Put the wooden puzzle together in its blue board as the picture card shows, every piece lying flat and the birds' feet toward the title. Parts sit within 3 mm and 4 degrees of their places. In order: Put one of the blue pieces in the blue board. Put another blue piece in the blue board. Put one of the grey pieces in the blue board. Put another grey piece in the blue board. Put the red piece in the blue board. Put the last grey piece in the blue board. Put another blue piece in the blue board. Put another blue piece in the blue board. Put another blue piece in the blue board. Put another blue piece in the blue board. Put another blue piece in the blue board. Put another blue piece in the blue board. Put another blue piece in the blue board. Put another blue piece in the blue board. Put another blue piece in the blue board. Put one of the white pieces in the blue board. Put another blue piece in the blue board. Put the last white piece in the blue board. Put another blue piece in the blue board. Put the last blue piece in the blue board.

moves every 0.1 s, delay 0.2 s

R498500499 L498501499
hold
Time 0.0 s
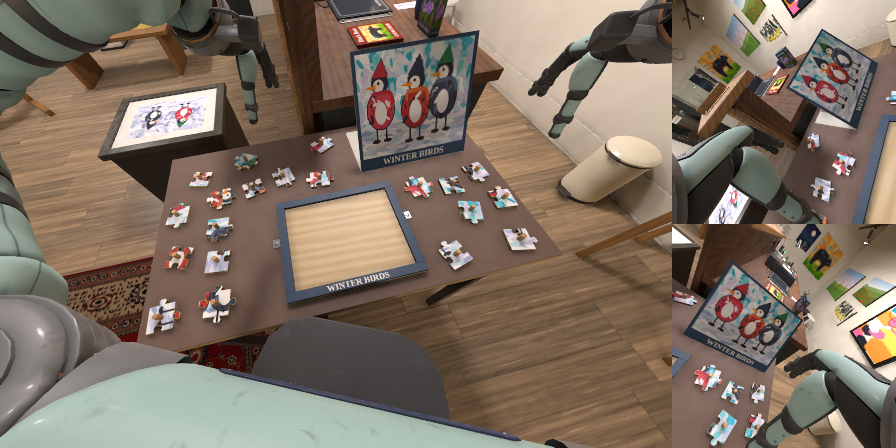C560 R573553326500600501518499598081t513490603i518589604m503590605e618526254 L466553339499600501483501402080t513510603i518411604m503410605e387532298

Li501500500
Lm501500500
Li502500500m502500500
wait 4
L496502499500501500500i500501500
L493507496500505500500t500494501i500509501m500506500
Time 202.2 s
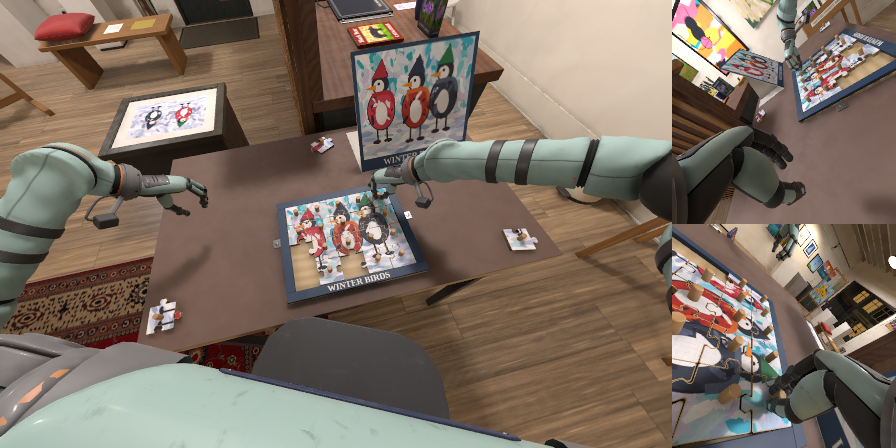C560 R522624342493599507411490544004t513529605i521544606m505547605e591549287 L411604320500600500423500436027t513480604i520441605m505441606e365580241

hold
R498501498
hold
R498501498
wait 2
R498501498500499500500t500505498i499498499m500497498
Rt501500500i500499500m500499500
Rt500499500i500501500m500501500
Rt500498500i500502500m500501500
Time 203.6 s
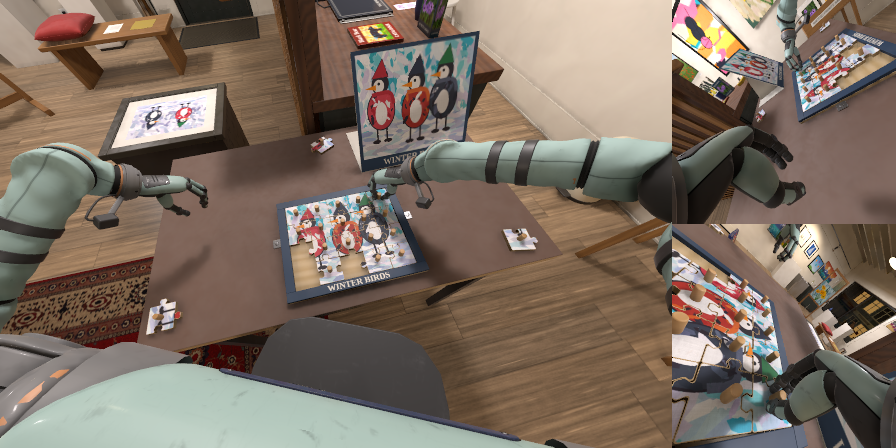C560 R522625341493599507410490543008t513527604i521546606m506549606e591549287 L411604320500600500423500436027t513480604i520441605m505441606e365580241

R505477495t500495500i499509500e517485489
R514478492t500499500
R527487487499500499500
R538497483499501498500
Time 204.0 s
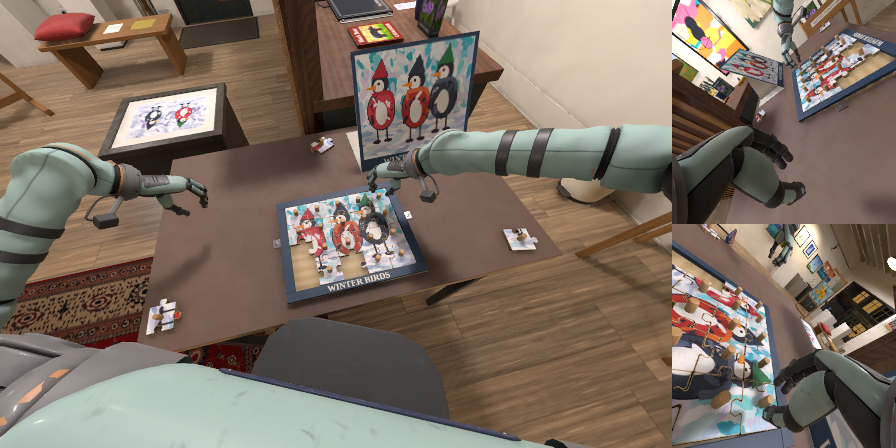C560 R524617341493599507411490544027t513519605i521558606m506558605e593543285 L411604320500600500423500436027t513480604i520441605m505441606e365580241

R544500480499501499500
R548500479498501499500
R549501479498501498500e535504458
R549501478498501498500e531502457
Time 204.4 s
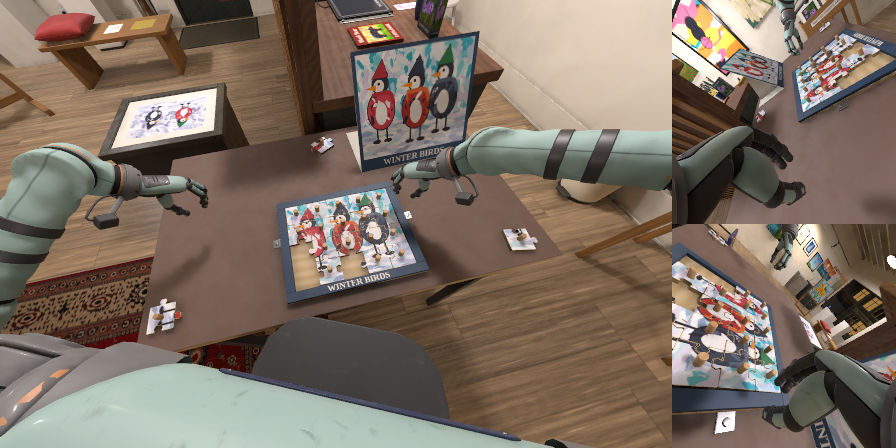C560 R540614335494600506411492545027t513520605i520559606m506559605e605541275 L411604320500600500423500436027t513480604i520441605m505441606e365580241

R549500479498501499500e527504458
R549501479498501499500e523501458
R550501479498501498500
R550500479498501498500
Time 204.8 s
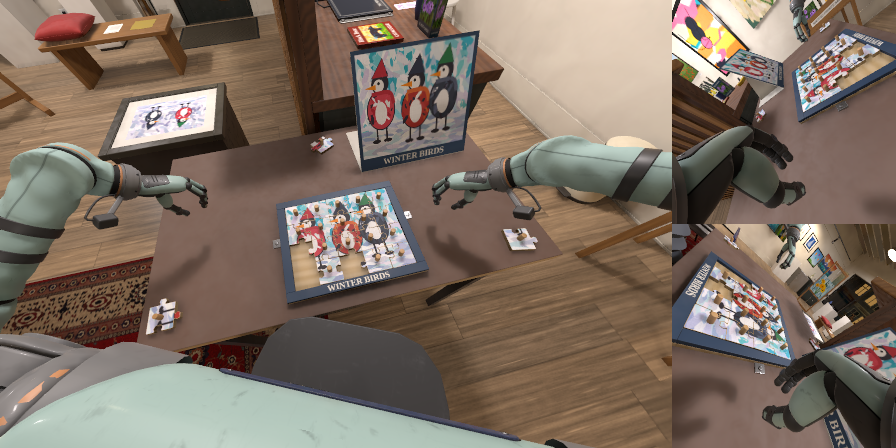C560 R563613326496600504412494547027t513520605i520559606m506559605e617540259 L411604320500600500423500436027t513480604i520441605m505441606e365580241

R549501479498501498500
R548501480498501498500
R545501481
R539501483499501499500
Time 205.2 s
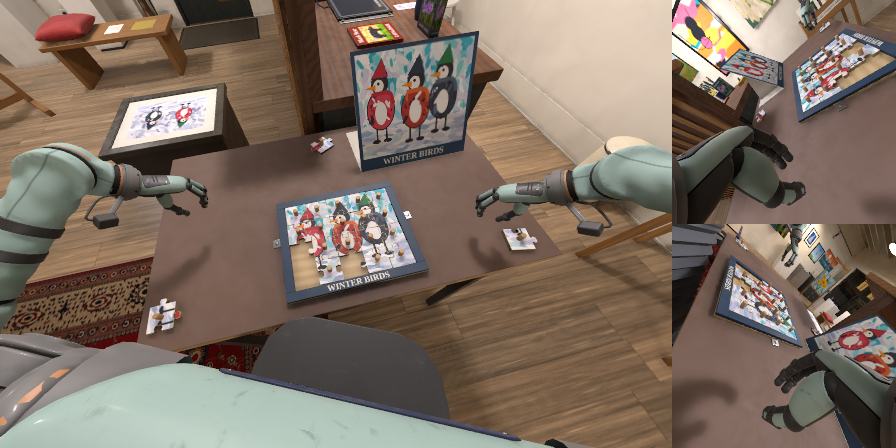C560 R586614317498600502412497548027t513520605i520559606m506559605e624539244 L411604321500600500423500436027t513480604i520441605m505441606e365580241

R528503488499501498500
R517505492
R506504496
R500501499
